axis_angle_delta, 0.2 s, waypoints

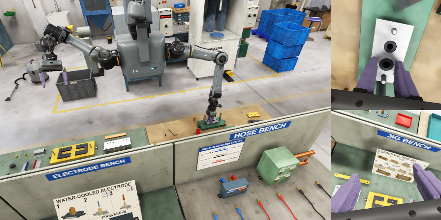R 301 -520 1564, 59 -1 -81, 34 -90 26, 94. L 163 531 909, 0 0 -100, 100 -3 0, 31. Base. Camera 1315 -181 2072, -76 19 -62, 27 96 -3

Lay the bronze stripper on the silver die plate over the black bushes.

right position: 0.0 0.0 0.0
left position: 0.0 0.3 1.7; rotation: 0.97 -0.21 0.07 0.3
base: 0.0 0.0 0.0
